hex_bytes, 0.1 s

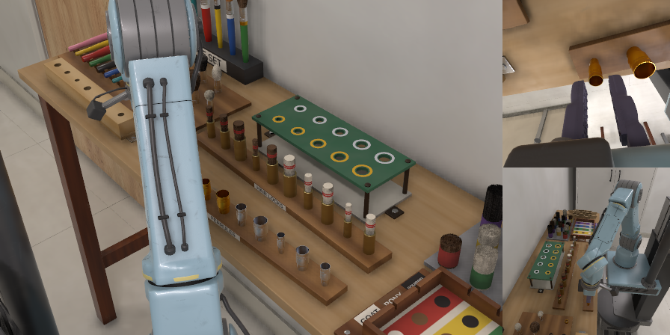R -208 699 1037, 0 100 0, 63 0 -78, 21. Base. Camera 765, -3 60 80, 100 5 0

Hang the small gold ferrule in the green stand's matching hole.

7FA809854800800800B53800800800
